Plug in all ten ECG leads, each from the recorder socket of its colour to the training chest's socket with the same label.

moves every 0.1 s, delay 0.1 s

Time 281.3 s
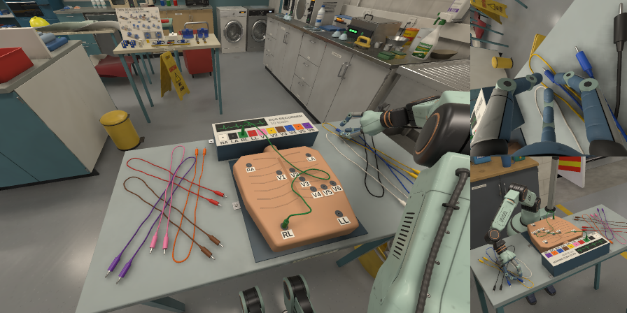C546 R619614403465571561535570438024t500480647i517510646m483510647e589543300 E487546

R498509504
R499505502
hold
Rm500502501
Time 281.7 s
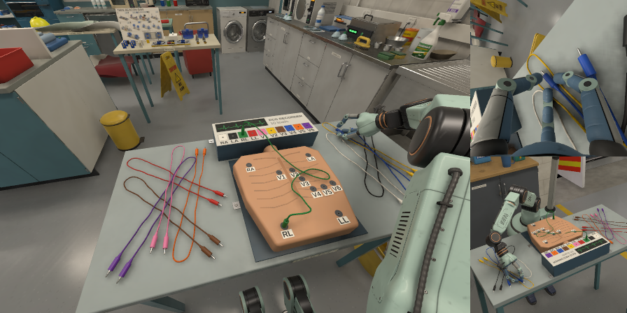C546 R619617405464571561535571439022t500480647i517508646m483508646e590546302 E487546

Ri501503501m500503501
hold
Ri496499501m504500501
Ri492497498m509497497
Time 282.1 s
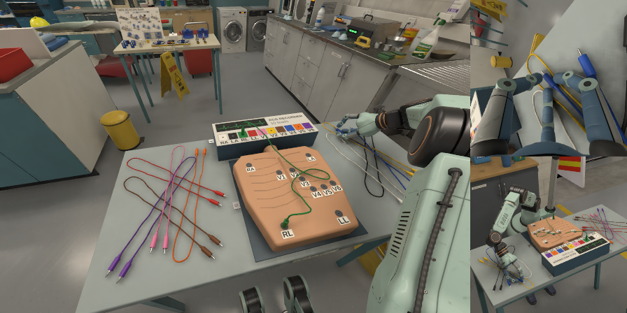C546 R619617405465571561535571439022t500480647i517508646m484508646e590545302 E487546

Rm508497497
Ri494499498m506498498
Rm505500499
hold
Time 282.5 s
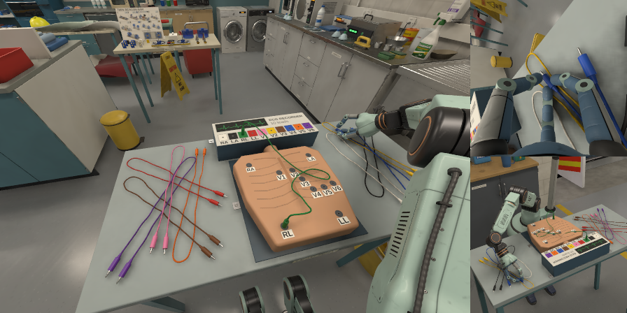C546 R618617405464571561535570438015t500480647i512505645m488505645e590546302 E487546

hold
hold
hold
hold
R500496501i496500499
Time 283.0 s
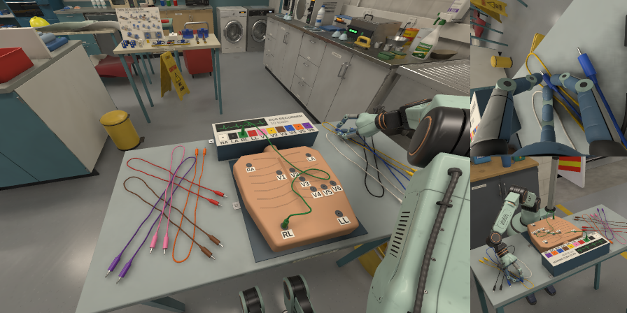C546 R618617405464571561535571438015t500480647i512505645m488505645e590546302 E487546

R500492501
R500493500i495499499
Ri494499498
Ri493499498
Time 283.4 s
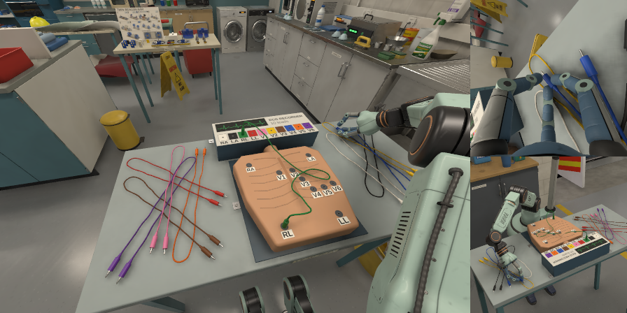C546 R618615405464571561535570438015t500480647i512506646m489505645e590545302 E487546

hold
Ri490496497m509496497
Ri481491489m519491490
hold
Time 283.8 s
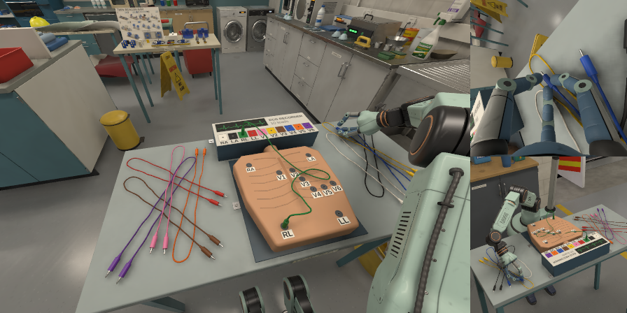C546 R618615405464571561535571438014t500480647i511505646m488505646e590545302 E487546

Ri482495490m518495491
Ri483499491m516499492
Rm516500493
Ri483499492
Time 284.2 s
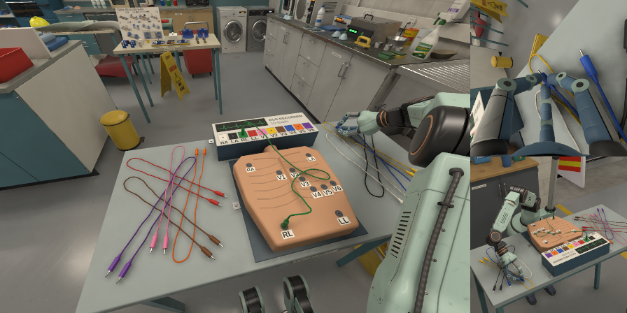C546 R618615405464571561535571438011t500480647i511500645m490500645e590545302 E487546

hold
hold
hold
R499494500500499500500
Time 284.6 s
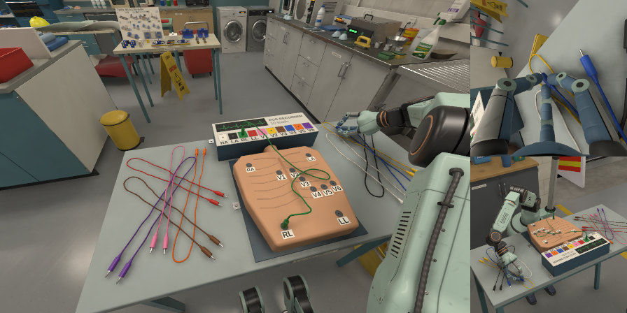C546 R618615405464571561535571438011t500480647i511500645m489501646e590545302 E487546

R498487500
R496485499499497499500
R494486499497495498500
R491485500496493498500
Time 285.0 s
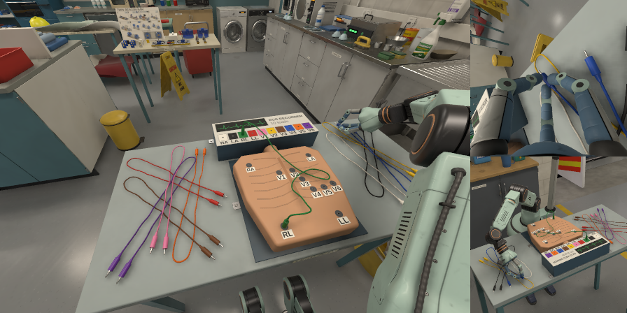C546 R617611405464571560537570439011t500480647i511500645m489501646e589544301 E487546

R489485499495492497500
R487486498495491497500
R486486498496491497500
R485487498496491496500
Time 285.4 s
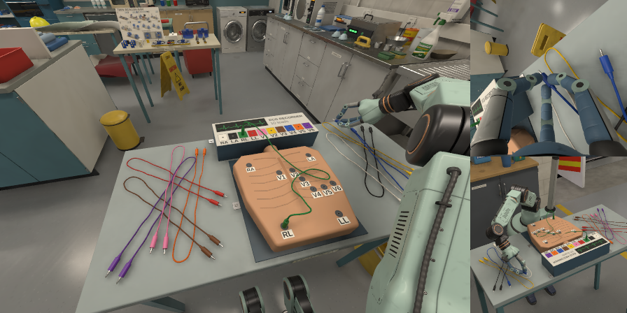C546 R613604404460577550547564439011t500480647i510501645m489501646e588545302 E487546

R484488498495491496500
R484489498495492496500
R484490498495492495500
R483490498495491495500
